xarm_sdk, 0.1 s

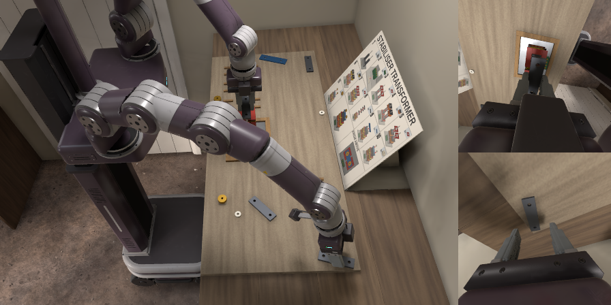R 621 -429 75, 28 -8 -96, 28 96 0, 60. L 396 -17 196, 0 0 -100, -100 -1 0, 25. Base. Camera 428 -837 1007, -8 62 -78, 100 1 -9
right.set_servo_cartesian([620.9, -429.3, 75.1, 179.8, 17.0, 163.4])
right.set_gripper_position(544)
left.set_servo_cartesian([396.0, -17.0, 196.2, 179.8, -0.1, -89.5])
left.set_gripper_position(230)
base.move(0.0, 0.0, 0.0)

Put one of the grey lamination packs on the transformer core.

right.set_servo_cartesian([620.6, -430.5, 59.6, 179.8, 17.0, 163.6])
right.set_gripper_position(342)
left.set_servo_cartesian([396.0, -7.3, 189.4, 179.8, -0.8, -89.5])
left.set_gripper_position(0)
base.move(0.1, 0.0, 0.0)
